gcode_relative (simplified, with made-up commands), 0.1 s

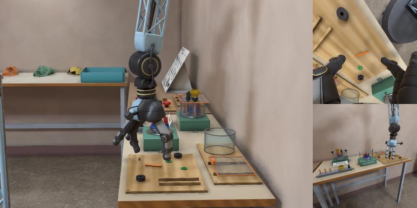R 413 -348 56, 7 3 -100, -51 86 -1, 103, tips 0 -69 176, 30 124 157, 0 58 178, -30 124 157. Camera 5 -1648 484, 31 93 -20, 95 -31 0

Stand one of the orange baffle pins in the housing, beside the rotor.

G91 G1 X-0.5 Y0.2 Z-0.9 A0.6 B-0.4 C-4.0 S85.9
M100 (thumb) 0.0 1.8 0.0
M100 (middle) 0.0 -3.3 0.0
